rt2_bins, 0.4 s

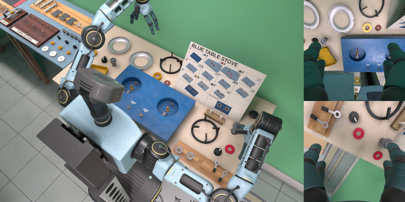R 365 -481 184, 4 9 -99, 85 53 9, 112, tips 19 -66 131, 19 66 131, -19 66 131, -19 -66 131. L 555 189 355, 0 0 -100, 0 -100 0, 112, tips 19 66 131, 19 -66 131, -19 -66 131, -19 66 131. Base. Camera -146 -413 1120, 41 34 -85, 60 -80 -3

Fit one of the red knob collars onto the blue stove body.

0 144 139 118 115 134 124 0 128 128 128 128 128 128 128 128 128 128 128 128 128 128 128 128 128 128 0 128 128 128 128 128 128 128 128 128 128 128 128 128 128 128
